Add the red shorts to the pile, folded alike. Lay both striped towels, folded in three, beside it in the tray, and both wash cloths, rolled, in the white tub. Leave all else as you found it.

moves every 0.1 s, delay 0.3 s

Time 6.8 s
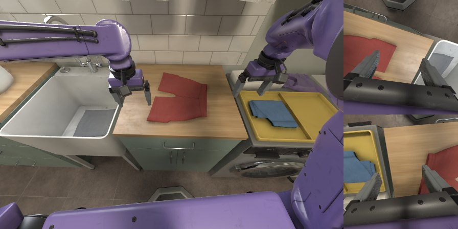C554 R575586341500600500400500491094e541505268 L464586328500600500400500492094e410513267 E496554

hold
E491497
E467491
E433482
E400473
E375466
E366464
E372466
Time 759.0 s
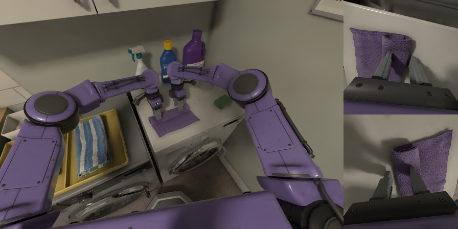C552 R509636370509598483545481413037e552555316 L479636354509598483455519587035e426560299 E492552

R502501496496500497494 L502501497496500498493
R502500497495500497500 L502501496495500497500
R501500496495500497496 L502501496495500497496
R502500497495500498500 L502501496495500498500
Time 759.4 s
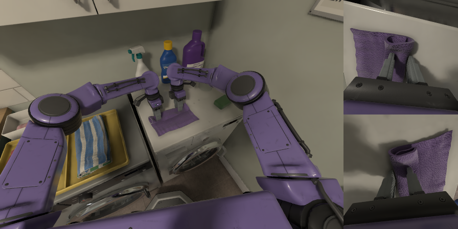C552 R509637370510598481545478413024e551556316 L479637354510598481455522587024e426561299 E492552

R502500497496500498494 L502501496496500498494
R502500497497500499500 L502500496497500499500
R502500497498500499493 L502500496497500499492
R502500496498500499493 L502499496498500499492
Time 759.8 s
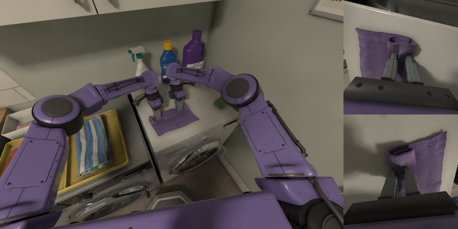C552 R510636368513596475544472415015e549559316 L480637353513596475456528585016e427563299 E492552

R502500496 L502500496499500499494
L502500498500501500494
hold
R500500500
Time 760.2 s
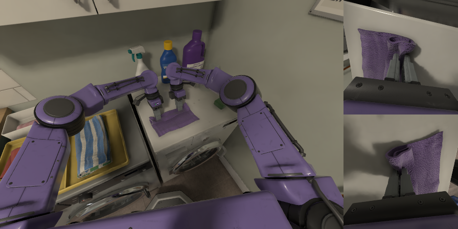C552 R511636368514595473544469415008e548559316 L480636352514595473456531584010e426563299 E492552

hold
hold
R500497501503500502500 L500498499503500502500
R501494501507500504500 L500495499507500503500
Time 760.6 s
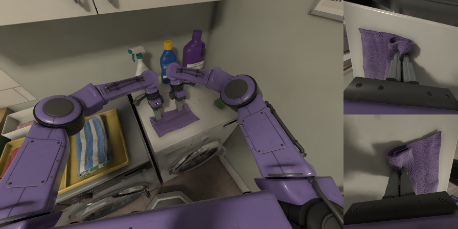C552 R511636367514595472544469416008e548559316 L480636351514595473457530585008e427563299 E492552

R501490501512500506500e530472496 L500491499512500506500
R502488500516500508500e537467493 L500489498516500508500
R502487497518500509500e541466490 L501488497517500509500
R504488494518500509500 L502489494518500509500
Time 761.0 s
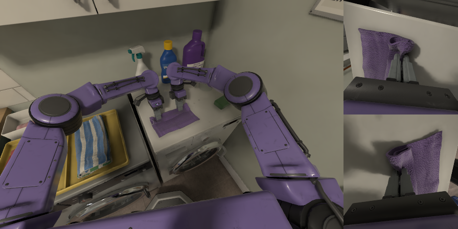C552 R511634367510598481545478413008e553554316 L480634351510598481455522587007e425559298 E492552

R505490492517500509500 L503490492517500509500
R506492490517500509500 L504492490517500509500e499473491
R506495489516500508500 L505495489516500508500
R506497488515500508500 L505498488515500508500
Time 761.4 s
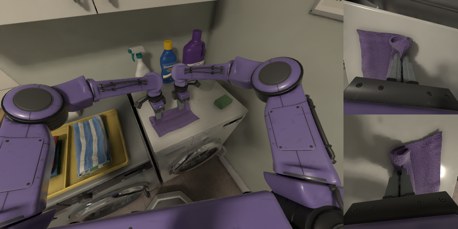C552 R512631366501600499546498411007e566543312 L481631350501600499454502589007e423549296 E492552

R507500488514500507500 L506499487514500507500
R507500488513500507500 L506500487513500507500
R507501488513500506500 L506500487513500507500
R507501488513500506500 L506501487513500507500
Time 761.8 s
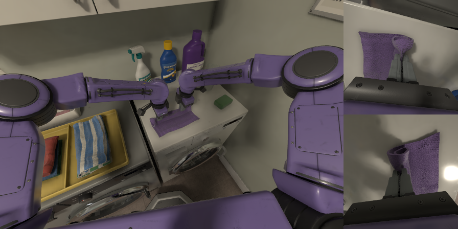C552 R514630362491598518545521413007e576535307 L483630345491598518455480587007e424542293 E492552

R507501488514500507500e511484484 L505501488514500507500
R507501489515500507500e508483484 L505501488515500508500
R507502489516500508500e506485486 L505502489516500508500e529485492
R507504489516500508500e510492490 L506502489516500509500e533487492
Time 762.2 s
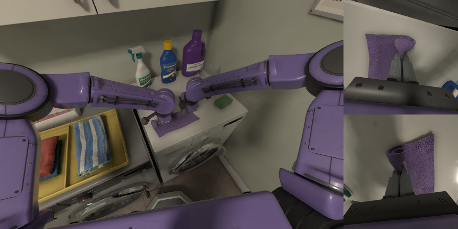C552 R516630358484594531543535417007e581530302 L485630342484594531457465583007e430535291 E492552

R507505488516500508500 L505504489516500509500
R506506489516500508500 L505505489516500509500
R505505492514500507500 L504505491514500508500e533496493
R504503495512501506500 L504504493512500506500e524500496
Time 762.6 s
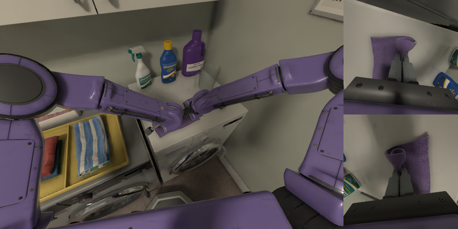C552 R518631354475584549539555426007e585527298 L487631338475583549462445574007e441530288 E492552

R502501498508501504500 L502502495e513502499
Le506501500
hold
hold
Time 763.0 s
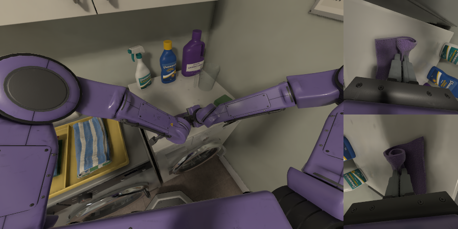C552 R519632352470575558535566433007e595536298 L488632336470575559466434567007e449529286 E492552

hold
R503501497497500498500 L502501496497500499500
R504501494493500496500 L503501493493500497500
R505501492487500493500 L504501491487500494500
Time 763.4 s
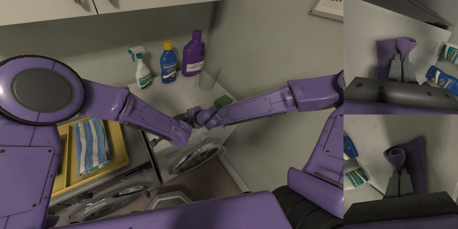C552 R519632351469574559534567434007e597537298 L488632335470575559466433566007e450530286 E492552

R505501492483500491513 L503500492483500491513
R504500493481501490500 L503501493481500490500
R503500495482501490522 L503502493481500490515e465512509
R503500494482501490500 L504503492481500490500e467516510
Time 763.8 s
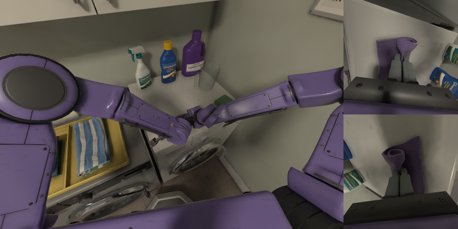C552 R520633349474583550538556427012e589529297 L489633333474582550463443573019e445530288 E492552

R504502492481500490514 L505502491480500490514e468519510
R505503488480500491500 L506502489481500490500
R506503485481500492500 L507502488483500491500
R506502484485500494500 L507502486487500493500
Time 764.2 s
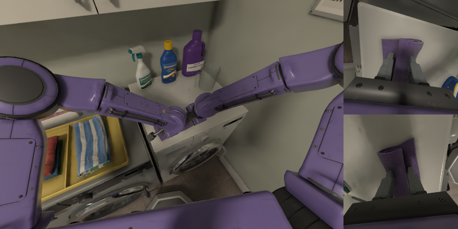C552 R522633347485594532543535417048e578521296 L491633330484594531457465583049e434534291 E492552

R506501484490500496500 L507502486491500495500
R506501485 L507501486
R507501487498500499503 L506501488497500499500
L504501491
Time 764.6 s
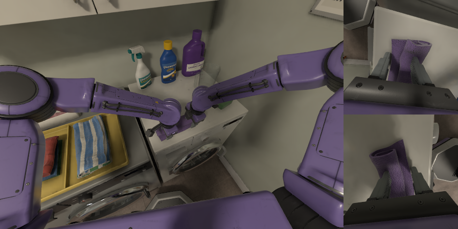C552 R524634342493599514545516412048e581525298 L493634326493599515455484588049e428539292 E492552

hold
R500500499
L500500500
hold
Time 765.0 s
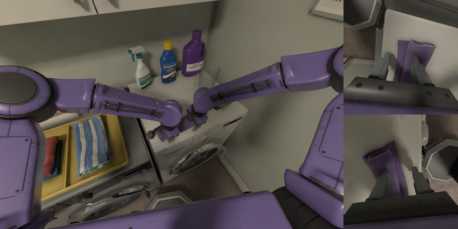C552 R525634339493599513545514412051e581524297 L494634323493599512455486588049e429538292 E492552

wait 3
R500495500 L499496500501500500500
R501491501501500500500 L499491500502499501503
R501485502503499501500 L498485500503499501500
R501483503503499502505 L498482499503499502505e498489494
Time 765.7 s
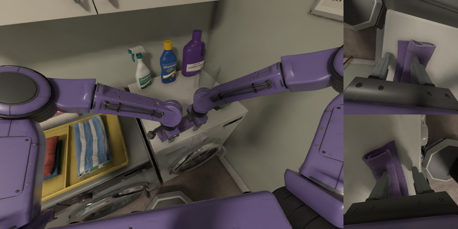C552 R525634339493599513545514412051e581524297 L494634323493599512455486588049e429538292 E492552

R501484504 L498484500502499501500
R500488505500499500513 L498488501500499500513
R498493508497499498500 L497493505496499498500
R495496512493499496513 L495496510493500497513
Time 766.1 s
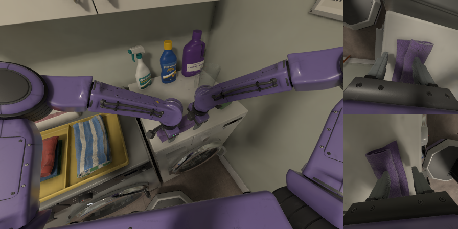C552 R526629340492598515546517413056e584523294 L494629323492598515454483587057e428535291 E492552

R492498516491500495500 L491498516491500495500
R488499520490500495507 L488498521490500495507
R488499520491500495500 L488499521491500495500
R489499517493500496500 L490499518493500496500
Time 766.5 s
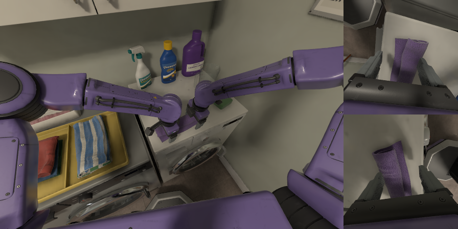C552 R525627344495599510547511412082e582524297 L492627326495599510453489588082e425537291 E492552

R493499510496500498500 L494500511
L497500505498500499500
R499500501
hold
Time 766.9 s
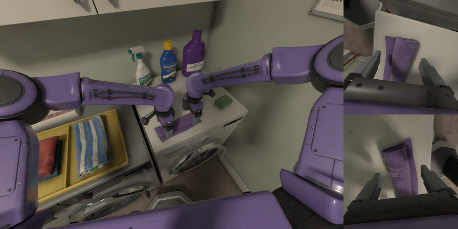C552 R521627349500600501547500412089e576528302 L489627332500600500453500588089e421541292 E492552

hold
hold
R500504500499500500497 L500505500500499500497
R501509500499499499494 L501509499499499499493e499508503
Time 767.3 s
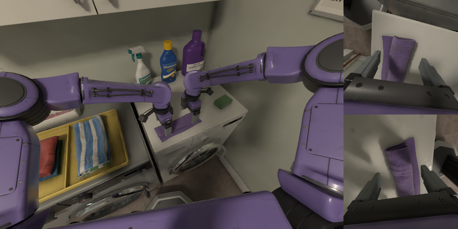C552 R521627350500600500547500412089e575528302 L489627332500600500453500588089e421542293 E492552

R501516500498499499500 L501516499498499499500e499513505
R501520500498499498497 L501519499497499499497
R500521500497499499500 L501521499498499499500
R500519499498499499494 L501520498498499499495
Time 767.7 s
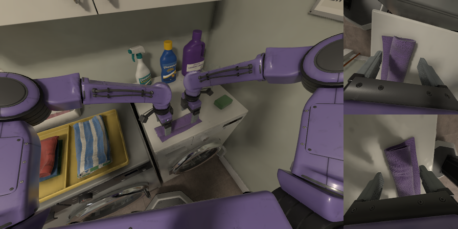C552 R521628350500600499548499412083e574530304 L489629332500600499452501588082e421543293 E492552

R500515499498499499500 L501516499498499499500
R500510500499500499488 L500511500498500499488
R499506503498500499500 L498506502
R497503505498500499489 L497502505499500499489
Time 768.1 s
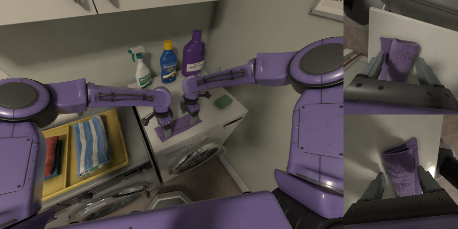C552 R521635350502600497549496413074e572533306 L489635332501600497451504587074e422547295 E492552

R496501507 L496500507499500499500
R495500508499500499493 L495500508498500498493
R496500508499500499500 L495500508
R496500507498500499495 L495500508498500499495
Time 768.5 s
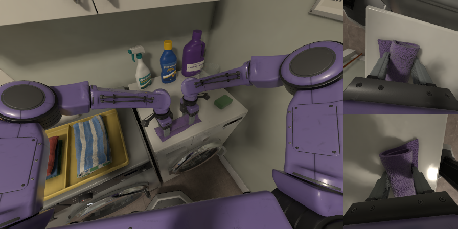C552 R521637351503600494549494413051e570535308 L489637333502600495451506587052e421549295 E492552

R496500507498500499500 L496500507498500499500
R496500507498500499494 L497500507498500499494
R496500507498500499500 L497500507498500499500
R496500507498500499497 L496500507498500499497
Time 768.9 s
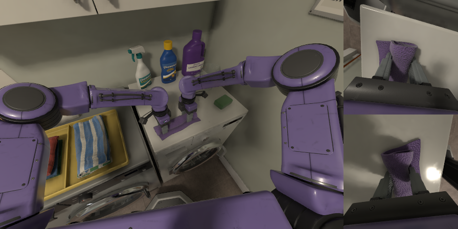C552 R519637353504600493549492413039e568537309 L487637335504600493451508587040e421551296 E492552

R495500507498500499500 L495500508
R495500508 L495500508498500499500
R495500509498500499500 L495500509498500499500
R495500509498500499500 L495500509498500499497
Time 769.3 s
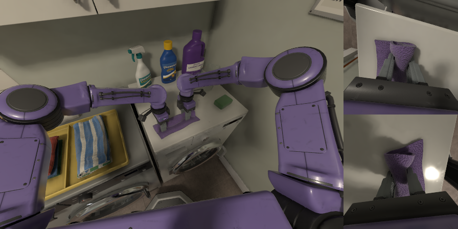C552 R518637356506599490549488413031e565539311 L486637338505599490452511587031e420552296 E492552

R495500509498500499500 L496500508498500499496
R496500507 L496500506e498507501
R498500505 L497500504499500499503
hold
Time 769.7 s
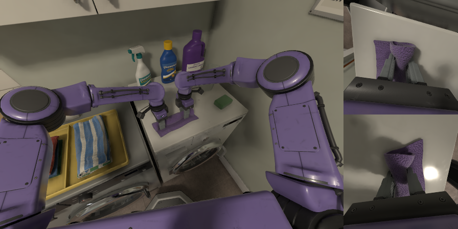C552 R516637359507599488548486414031e562541312 L484637341507599488452514586027e420554296 E492552

hold
hold
hold
hold
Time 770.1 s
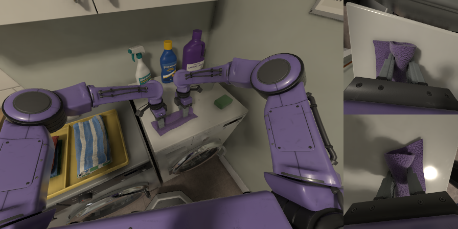C552 R515637360507599487548485414031e561542312 L483637342508599487452515586030e420555297 E492552

R500500500499500499497 L500500500499500500497
R499500500497500498500 L500500501498500499500
R499500501495500497497 L500500501496500498497
R499500501494499497500 L500500501494499497500
R500500501494499497497 L500500500493499496497
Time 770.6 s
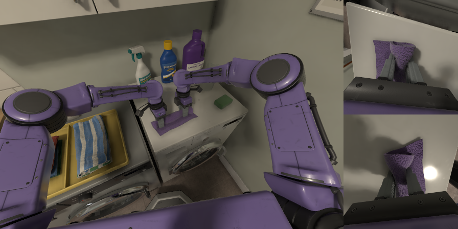C552 R515637360508599486548484414028e561543313 L483637342508599486452516586028e420555297 E492552

R500500500494499497500 L500499500494499496500
R500500500498500499500 L500499500498500499500
R500500501503500501500 L499500501503500502500
R500499502509500505500 L499500502509500505500
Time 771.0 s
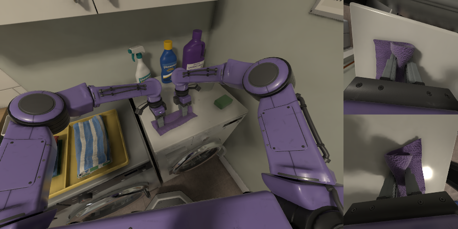C552 R515637360511597480548477416023e557546314 L483637342512597479452524584023e420558297 E492552

R500499502514500507500 L499499502514500508500
R499498502516500509500 L499497502516500509500
R499497502517500510500e526480489 L499497501517500510500e503479495
R499496502517500510500 L499497501517500510500
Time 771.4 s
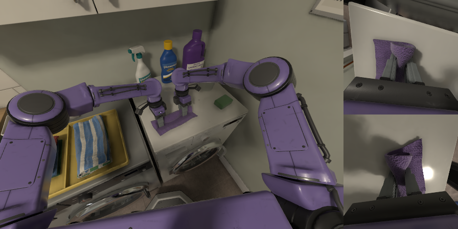C552 R515637361508599486549484414023e560543313 L483637343508599486451516586023e420555297 E492552

R499496501517500510500 L499496501517500509500
R499496501517500510500 L499496502517500509500
R499496500517500510500 L499495501517500510500
R499496501517500510500 L499496500517500510500
